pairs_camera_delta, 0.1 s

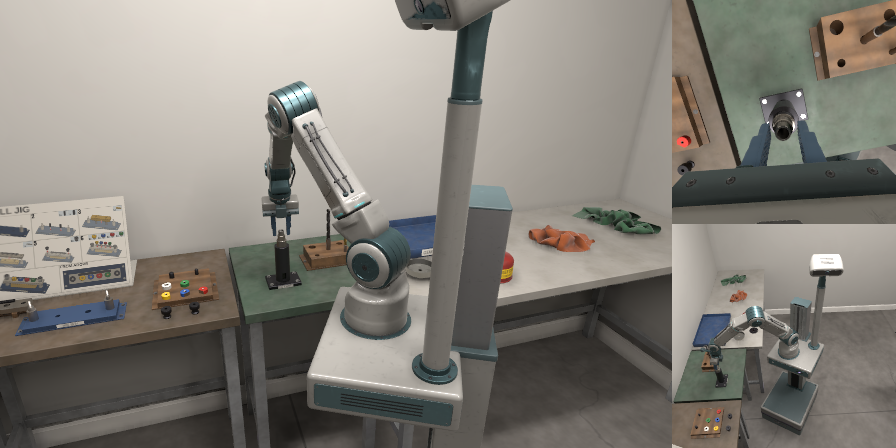R -176 22 1496, -3 83 55, 98 -7 16, 32. Base. Camera 801, 1 -92 -39

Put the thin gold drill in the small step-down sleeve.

position x=-1 y=-11 z=-4 | base forward=+0 left=+0 turn_left=+0.0
